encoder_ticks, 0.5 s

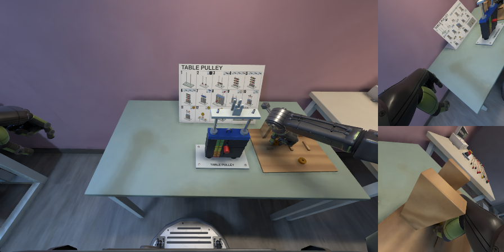R joints 75 56 -97 91 48 -89 124, 489 -421 24, 1 0 -100, 17 -99 0, 24, tips 15 24 124, 24 65 125, 6 61 125, -10 40 66, -22 39 59. L joints 59 117 -49 126 117 -55 -14, 311 396 276, 0 -1 -100, -90 43 -1, 23, tips 15 -20 125, 15 -74 125, 6 -43 74, -10 -40 66, -21 -39 60. Torso joints 338. Base. Head 0 49. Camera 99 1 584, 66 0 -75, 0 -100 0
2896,2687,940,3086,2596,1032,3458,24,15,24,124,24,65,125,6,61,125,-10,40,66,-22,39,59,2716,3383,1490,3480,3383,1418,1891,23,15,-20,125,15,-74,125,6,-43,74,-10,-40,66,-21,-39,60,338,0,0,2048,2049,2601

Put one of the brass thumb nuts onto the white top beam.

2972,2789,959,3278,2588,1001,3344,6,15,34,123,23,58,124,6,59,124,-10,40,61,-21,39,56,2717,3383,1489,3480,3383,1418,1891,23,15,-20,125,15,-74,125,6,-43,74,-10,-40,65,-21,-39,60,338,0,0,2048,2049,2601
